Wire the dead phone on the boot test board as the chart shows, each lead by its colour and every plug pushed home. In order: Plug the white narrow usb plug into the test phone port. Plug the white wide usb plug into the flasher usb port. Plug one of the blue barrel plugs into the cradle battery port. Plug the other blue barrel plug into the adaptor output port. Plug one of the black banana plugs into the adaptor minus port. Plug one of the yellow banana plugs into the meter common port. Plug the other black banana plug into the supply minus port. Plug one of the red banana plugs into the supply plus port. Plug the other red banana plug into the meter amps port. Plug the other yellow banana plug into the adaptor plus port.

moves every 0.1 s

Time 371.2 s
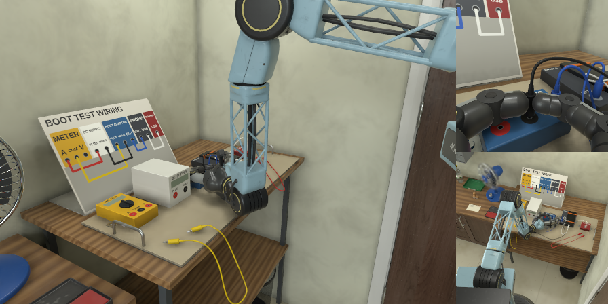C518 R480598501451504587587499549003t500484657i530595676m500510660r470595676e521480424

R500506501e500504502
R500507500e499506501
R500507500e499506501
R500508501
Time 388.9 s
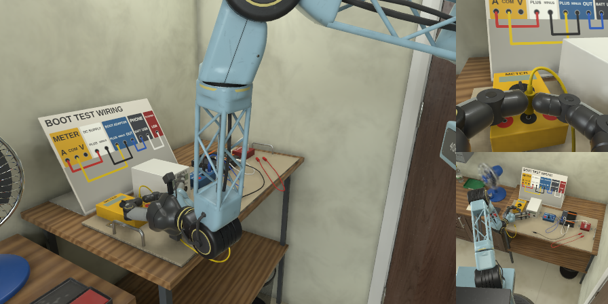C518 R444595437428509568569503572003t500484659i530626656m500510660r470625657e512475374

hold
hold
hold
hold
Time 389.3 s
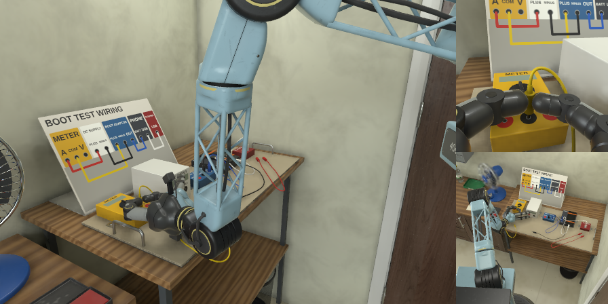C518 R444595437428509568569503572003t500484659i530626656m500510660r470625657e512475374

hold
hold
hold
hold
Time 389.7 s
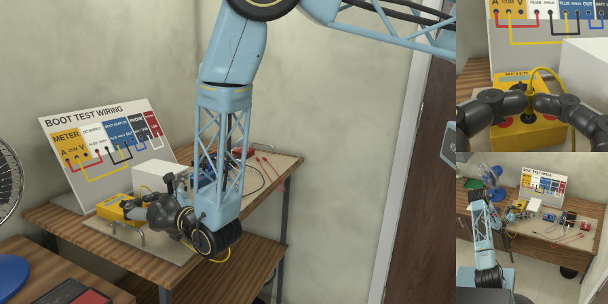C518 R444595437428509568569503572003t500484659i530626656m500510660r470625657e512475374

hold
hold
hold
hold
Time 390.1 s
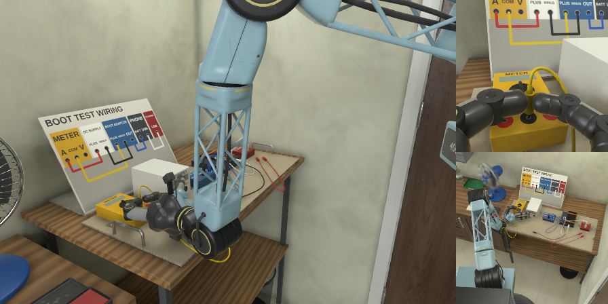C518 R444595437428509568569503572003t500484659i530626656m500510660r470625657e512475374

hold
hold
hold
hold
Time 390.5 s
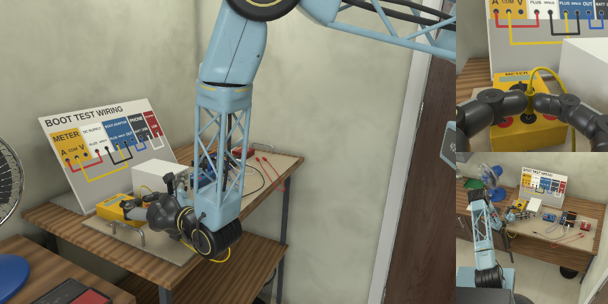C518 R444595437428509568569503572003t500484659i530626656m500510660r470625657e512475374

hold
hold
hold
hold
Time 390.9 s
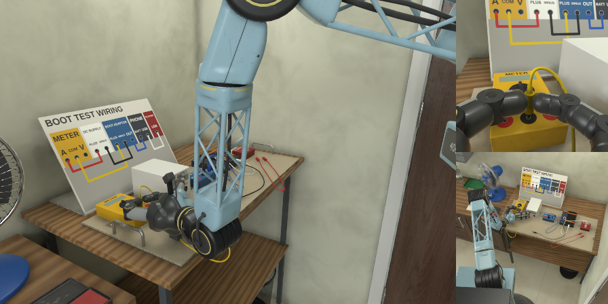C518 R444595437428509568569503572003t500484659i530626656m500510660r470625657e512475374

hold
hold
hold
hold
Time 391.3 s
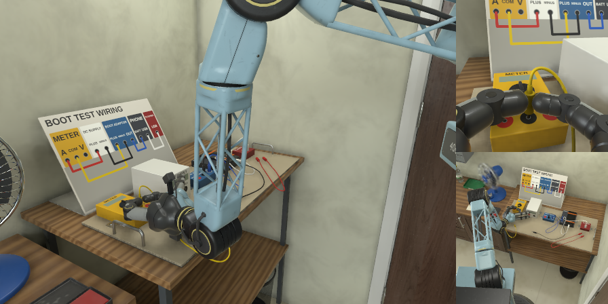C518 R444595437428509568569503572003t500484659i530626656m500510660r470625657e512475374

hold
hold
hold
hold
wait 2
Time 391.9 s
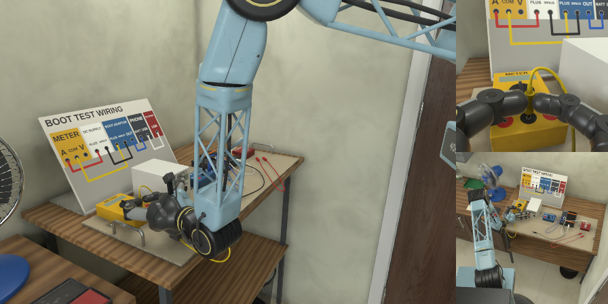C518 R444595437428509568569503572003t500484659i530626656m500510660r470625657e512475374

hold
hold
hold
R500502500
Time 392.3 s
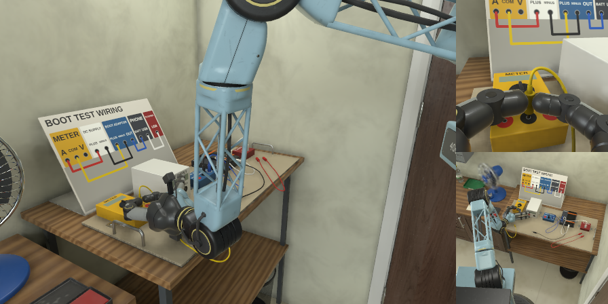C518 R444595437428509568569503572003t500484659i530626656m500510660r470625657e512475374

R500504500
R500505500500500500500
R500505500
R500505499
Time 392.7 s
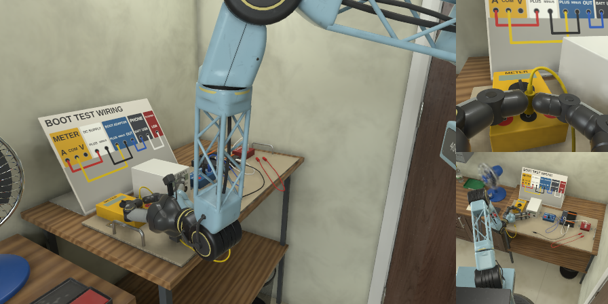C518 R444596437428509569569503572003t500484659i530626656m500510660r470625657e512476374

R499506499
R499507499
R500508500
R500507500
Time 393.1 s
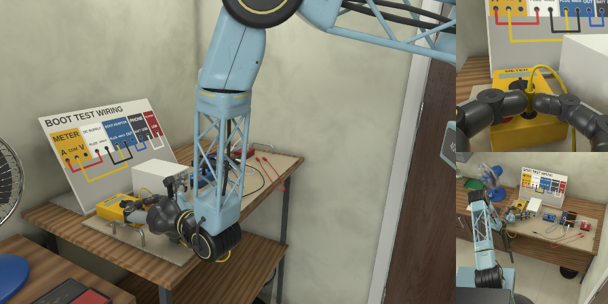C518 R444597437428509569569503572003t500484659i530626656m500510660r470625657e511477374

R500507500
R500507500
R500507500
R499507500
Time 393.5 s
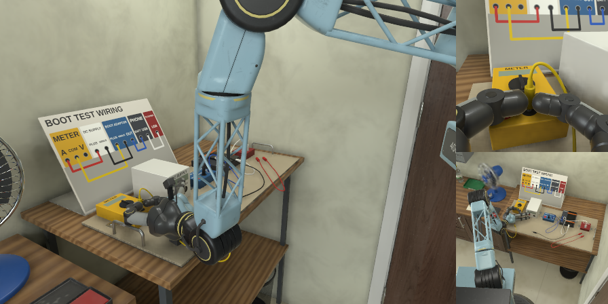C518 R444598437428509569569503572003t500484660i530626656m500510660r470625657e511478374

hold
hold
hold
hold
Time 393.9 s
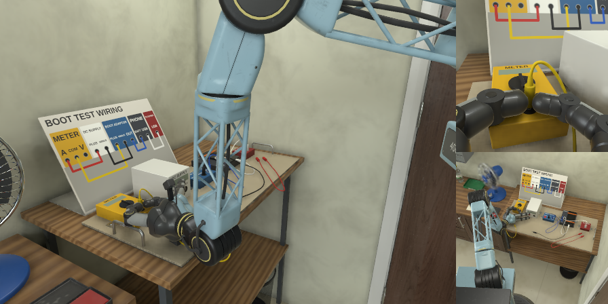C518 R444599437428509569569503572003t500484659i530626656m500510660r470625657e511479374

hold
hold
hold
hold
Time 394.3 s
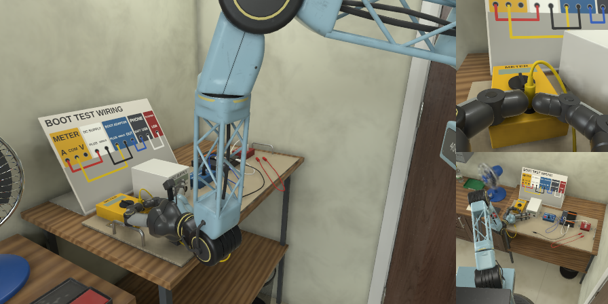C518 R444599437428509569569503572003t500484659i530626656m500510660r470625657e511479374

hold
hold
hold
hold
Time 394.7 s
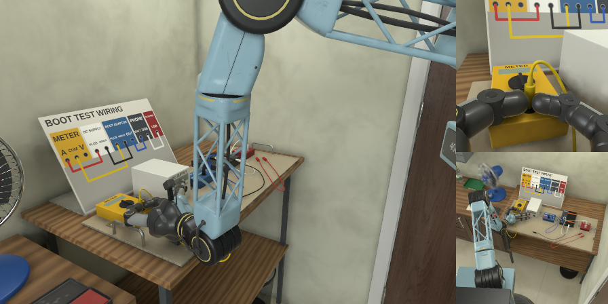C518 R444599437428509569569503572003t500484659i530626656m500510660r470625657e511479374

hold
hold
hold
hold
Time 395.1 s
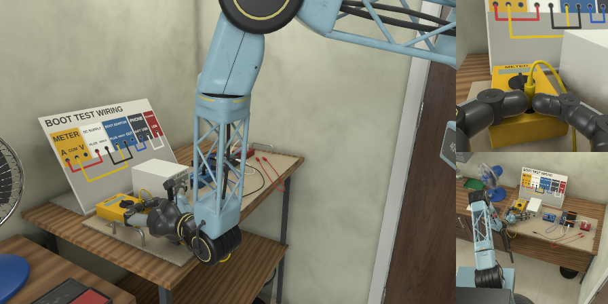C518 R444599437428509569569503572003t500484659i530626656m500510660r470625657e511479374

R500501500t500502498i500499501m500499498e500500504
R500499500t500499498m500507500
Rt500494499m500512500
Rt500493499m500512501
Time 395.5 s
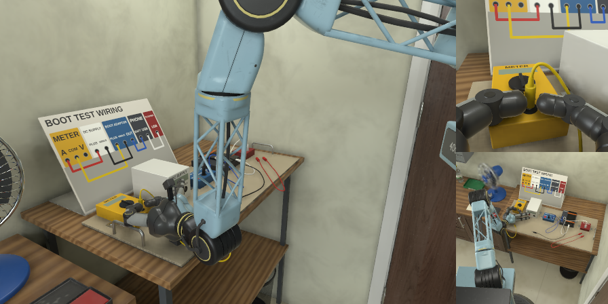C518 R444599437428509568569503572009t500483658i530625656m500515660r470625657e511478375

Rt500495499m500507500
Rt500497499m500504500
Rm500501500
R500499500500501501500
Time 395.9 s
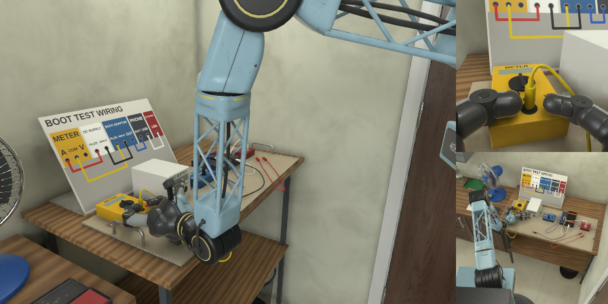C518 R444599437428509569569503572021t500478657i530625656m500522660r470625657e511478375

R499496501502503501500
R498493501503504502500t500500501m500499501
R498494501503504503500t500501501
R498496501504504503500m500498500
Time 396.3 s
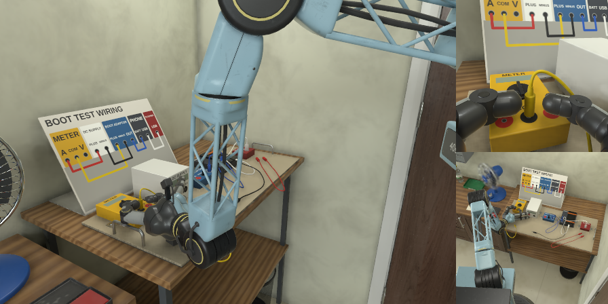C518 R444597437431505572572503569020t500477658i530625656m500521660r470625657e511479373

R498498500503503502500m500498500
hold
hold
hold
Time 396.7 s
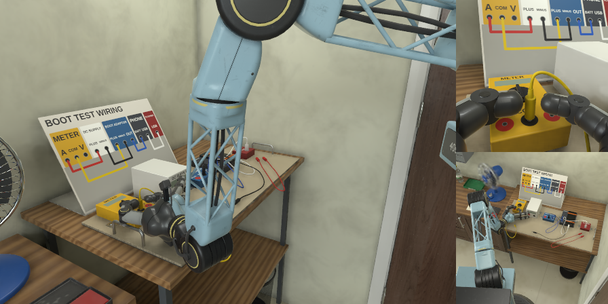C518 R443596437433502574574502567017t500478658i530625656m500519660r470625657e510481372

Rt500501500m500498500
Rt500504500m500495500
Rm500495500
Rt500505500m500495500
Rt500504500m500495500
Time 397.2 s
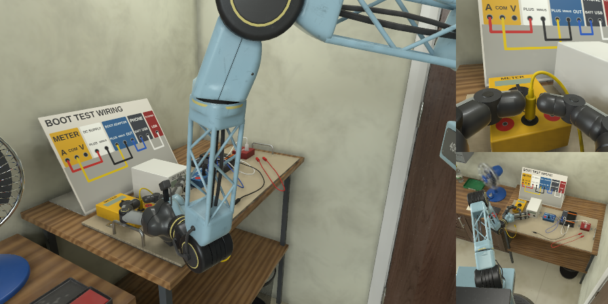C518 R443596437433502574574502567009t500482658i530625656m500514660r470625657e510481372

Rt500504500m500495500
Rt500501499i500499501m500496498r500499501
Rt500503498i500496503m500494497r500497503
Ri500494505m500494496r500496504
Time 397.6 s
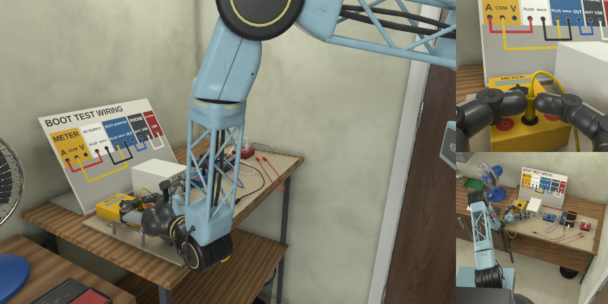C518 R443596437433502574574502567006t500483658i530624658m500512661r470624657e510481372

R500501500t500504498i500494505m500494497
hold
Ri500497502r500498501
hold
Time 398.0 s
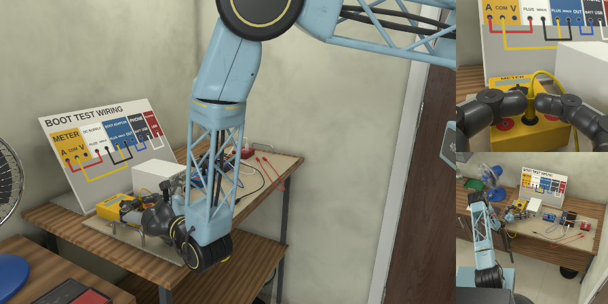C518 R443596437433502574574502567005t500484658i530618662m500512660r470621661e510481372

Ri500499501r500498501
Rr500497502
hold
hold
Ri500509492r500507494
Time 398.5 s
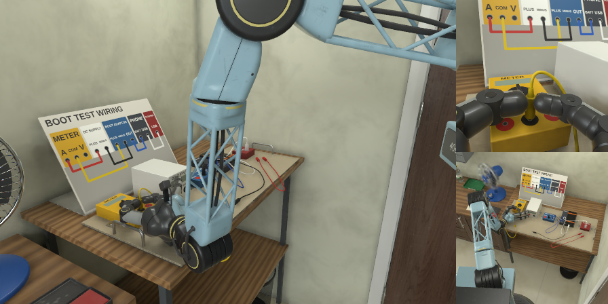C518 R443596437433502574574502567005t500484658i530617663m500512660r470617663e510481372

hold
hold
hold
Rr500502499
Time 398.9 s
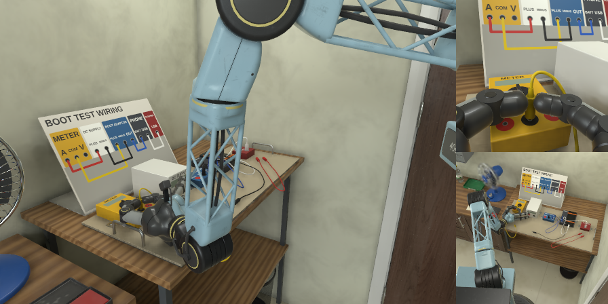C518 R443596437433502574574502567005t500484658i530626655m500512660r470624657e510481372

hold
hold
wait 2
Ri500498503r500498502
Ri500497503r500497503
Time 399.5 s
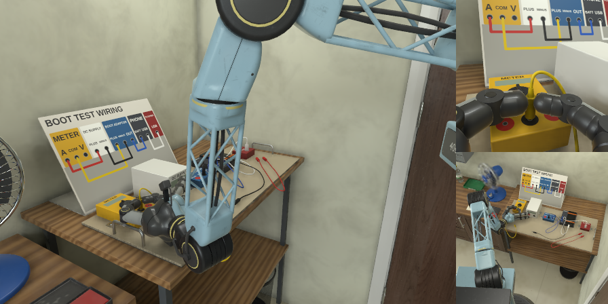C518 R443596437433502574574502567005t500484658i530626655m500512660r470625657e510481372

Ri500495504r500496503
Ri500493506r500497503
hold
Rr500496503
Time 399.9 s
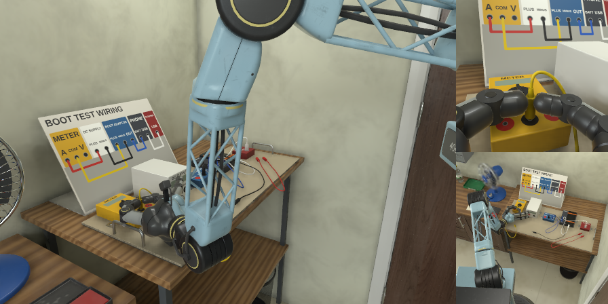C518 R443596437433502574574502567005t500484658i530620661m500512660r470621660e510481372

Ri500497502r500497502
hold
Rr500498501
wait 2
Ri500508494r500508494
Rr500508494
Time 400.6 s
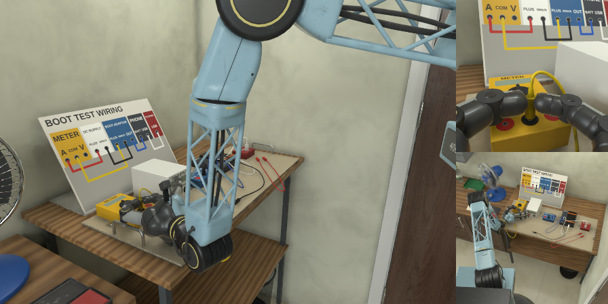C518 R443596437433502574574502567005t500484658i530618662m500512660r470618662e510481372

Ri500508494r500508494
Ri500504496
Rr500502498
Ri500503497r500502498
